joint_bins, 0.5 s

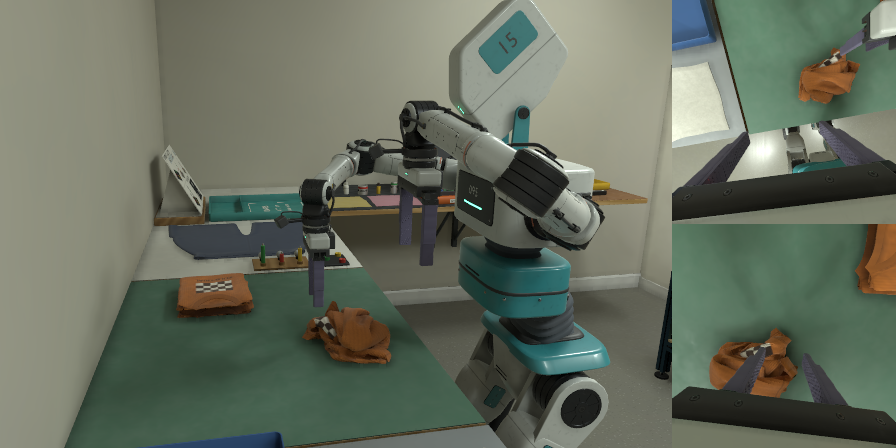R joints 101 21 -105 84 -79 81 -119, 501 -84 902, 0 0 -100, 1 -100 0, 68. L joints 119 44 -84 117 121 -103 78, 336 162 1090, 0 0 -100, 0 -100 0, 128. Torso joints 331. Base. Camera 677 1196 1416, -17 -95 -25, -99 17 1

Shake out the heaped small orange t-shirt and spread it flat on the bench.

106 120 120 113 114 110 124 130 128 128 128 128 128 128 128 255 128 128 128 128
